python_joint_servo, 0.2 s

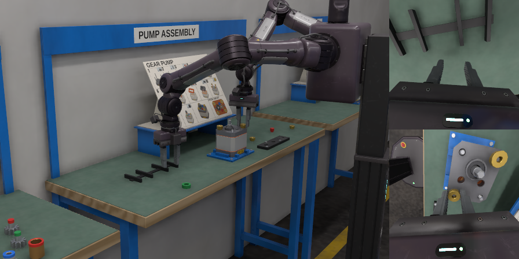R joints 117 -1 -122 104 -53 18 -81, 390 44 978, 0 0 -100, 100 8 0, 25. L joints 98 53 -125 77 -63 11 -90, 523 406 898, 0 0 -100, -42 -91 0, 43. Torso joints 792. Base. Camera -281 1793 1444, 44 -86 -26, -89 -46 1
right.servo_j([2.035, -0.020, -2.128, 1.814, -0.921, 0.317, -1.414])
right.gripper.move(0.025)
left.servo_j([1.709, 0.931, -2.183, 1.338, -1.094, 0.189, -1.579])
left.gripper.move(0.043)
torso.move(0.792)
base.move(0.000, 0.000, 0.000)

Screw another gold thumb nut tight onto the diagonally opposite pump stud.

right.servo_j([2.036, -0.019, -2.128, 1.816, -0.922, 0.319, -1.415])
right.gripper.move(0.000)
